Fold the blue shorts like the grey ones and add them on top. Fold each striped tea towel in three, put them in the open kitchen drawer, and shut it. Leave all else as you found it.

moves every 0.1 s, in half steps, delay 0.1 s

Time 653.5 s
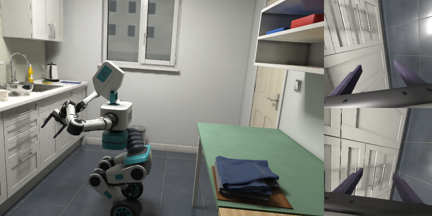C512 R287665811428570506569572495103e372593870 L305652700439579505579562494111e376617630

R562468534499500490514 L500498500500500500511
R562468534499500490500e561490537
R560470535499502490508 L500500500500500500505
R550474529500502492500
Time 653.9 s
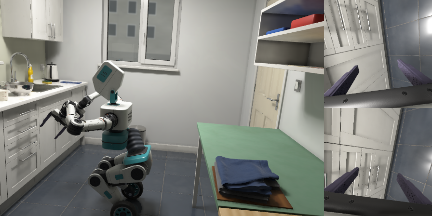C512 R301657818433574505574567494128e385592879 L305652700439579505579562494128e376617630

R537480521
R520490511501500498500
hold
hold
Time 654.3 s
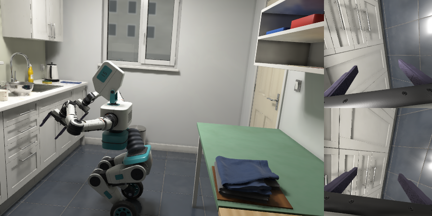C512 R307654822435576505576565494128e390592882 L305652700439579505579562493128e376617630

hold
hold
hold
hold
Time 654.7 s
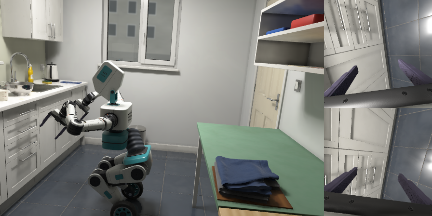C512 R307654822436576505576565494128e390592881 L305652700439579505579562493128e376617630

hold
hold
hold
hold
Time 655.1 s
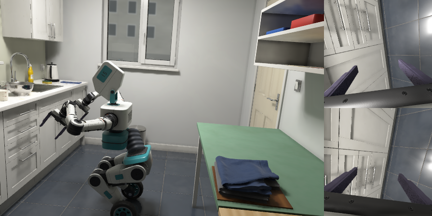C512 R307654822436576505576565494128e390592881 L305652700439579505579562493128e376617630

done
